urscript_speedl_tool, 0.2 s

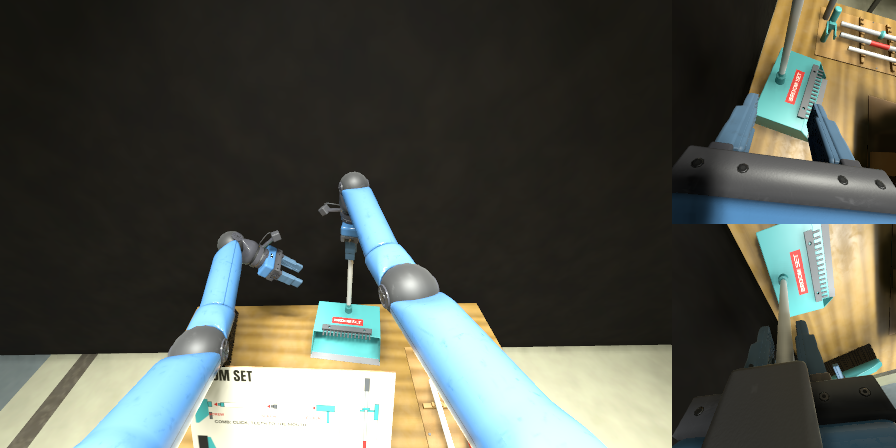R 47 525 612, 0 100 0, -21 0 -98, 27. L -124 608 597, 78 62 6, 9 -1 -100, 56. Base. Head 0 34. Camera 877, 0 57 82, 100 0 0

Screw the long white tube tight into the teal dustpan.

speedl(in_tool([0.000, 0.001, -0.002, 0.00, 0.00, -2.06]), a=5) # right
rq_move(181) # right
speedl(in_tool([0.000, 0.000, 0.000, 0.00, 0.00, 0.00]), a=5) # left
rq_move(104) # left
set_base([0.000, 0.000, 0.00])
set_head([0.00, 0.00])
